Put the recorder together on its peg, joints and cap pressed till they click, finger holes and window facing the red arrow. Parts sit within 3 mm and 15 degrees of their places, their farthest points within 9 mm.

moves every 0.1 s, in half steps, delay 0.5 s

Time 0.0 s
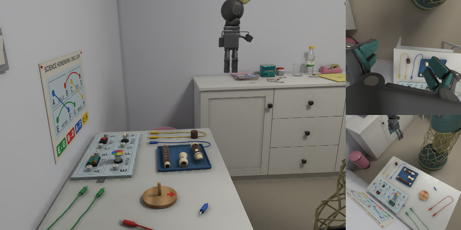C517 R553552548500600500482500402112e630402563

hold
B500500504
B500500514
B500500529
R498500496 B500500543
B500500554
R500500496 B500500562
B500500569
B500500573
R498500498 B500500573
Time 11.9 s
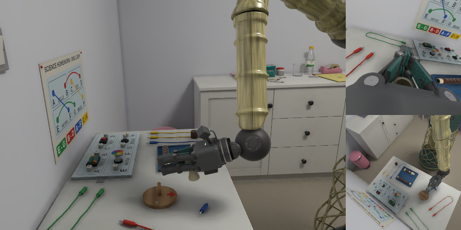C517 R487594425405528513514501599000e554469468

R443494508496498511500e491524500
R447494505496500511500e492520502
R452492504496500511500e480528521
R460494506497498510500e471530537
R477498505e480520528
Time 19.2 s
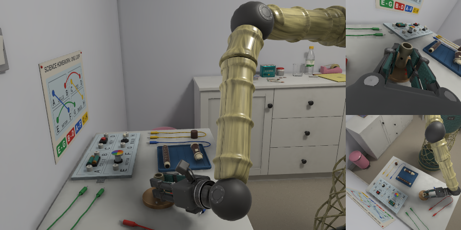C517 R484608422437528572575500566028e550506460

R504498505500466500500
R503500506500466500500
R502500505500466500500
R502500505498466499500
R503498504500464500500
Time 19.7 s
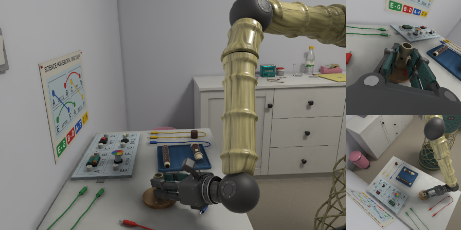C517 R485608423423528557560501580028e549498462

R502500505500466500500
R501500507500466500500e500468516
R502500505500464500500
R502498505500466500500e491476534
R499500506501466498500e478490552
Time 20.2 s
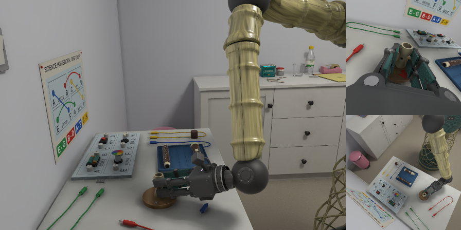C517 R486608424409528529531501595028e548488467

R499500506500466500500e471498571
R499498506500464500500e467504580
R497498505500466500500e469504586
R498498504500470500500e473508579
R498500504499478502500e480510562
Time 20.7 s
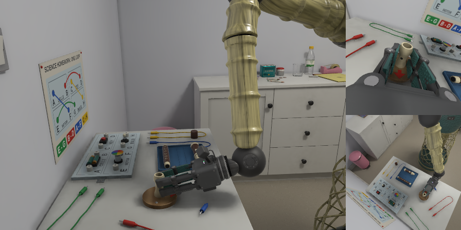C517 R486608425404528501501501600028e548482472

R499500502500486500500
hold
hold
hold
hold
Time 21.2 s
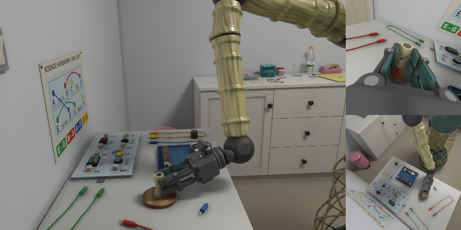C517 R486608427408528473472500596028e540482492

hold
R500498500499500502515
hold
hold
hold
hold
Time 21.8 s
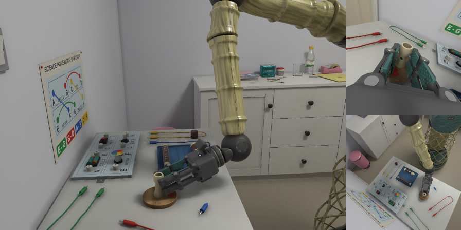C517 R486608427409529469467500595028e539482496

hold
R508476502e490498547
R517452507501498498500e493478562
R522442521508490493500e509438555
R529446527520482488500
R530464537524478486500
R529482548525476484497
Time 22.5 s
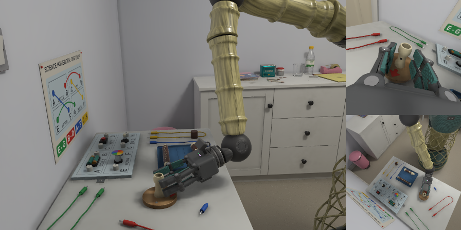C517 R486608427409528469467500595044e538483500

R526494553526476482500
R525496555527476483500e528432536
R523494554527476485500e530434528
R522496555525476484500e531438526
R519498556526476482500e531444526
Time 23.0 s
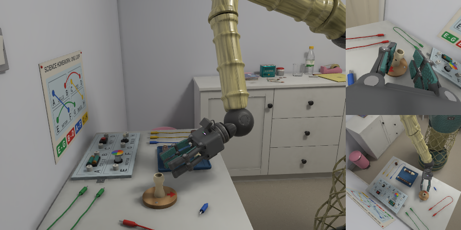C517 R492596433415538463457492590044e541467511

R514496558527476483497e532446524
R509494558527476485500e532450520
R508494557525476484496
R503494557526478482500
R498492558527478483500
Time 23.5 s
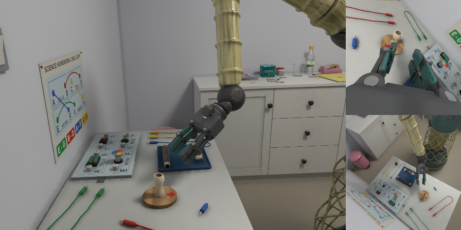C517 R499594449434562457434480572041e550447522

R492492557527476485500
R487494557527476485500
R479494555527476485500
R475494550526476482500
R470494547526476482500
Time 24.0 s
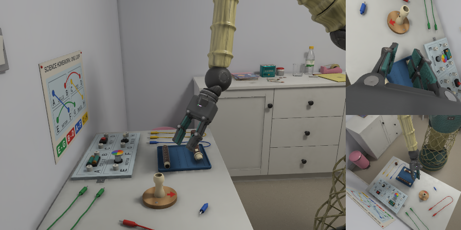C517 R502593465454580461417477550037e558436528

R465494547527476485500
R461496542527478485500e490512485
R461504538527478485500
R464524533526476487500
R472542526523478487500
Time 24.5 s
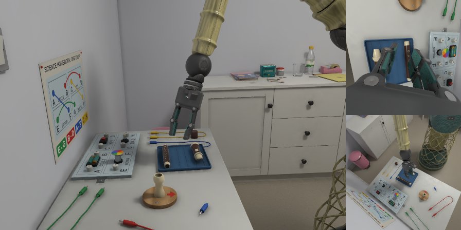C517 R498591479473592472406480526037e560433530

R483550514516486491500
R493548505
R499528502503498499500
R500508500
hold
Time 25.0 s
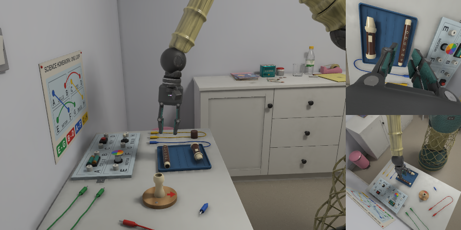C517 R488593490491599491400491501037e557438526

hold
hold
R502512501500500500495
R502528501500500500491
R502540501
